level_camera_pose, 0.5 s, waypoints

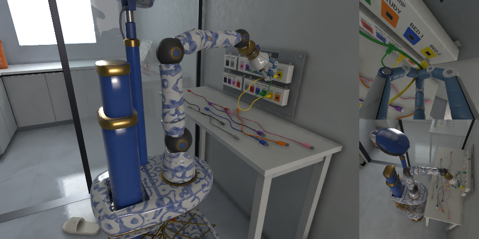R 419 218 1023, 70 67 26, 51 -21 -83, 1, tips 0 -9 133, 5 3 130, -8 6 133. Base. Camera 443, 0 39 92, 100 1 0
R605554506570567526551479417001t500500500i500500500m500500500 B500500500

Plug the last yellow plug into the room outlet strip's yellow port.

R606554507567566533560477423000t500508495i494496496m508494493
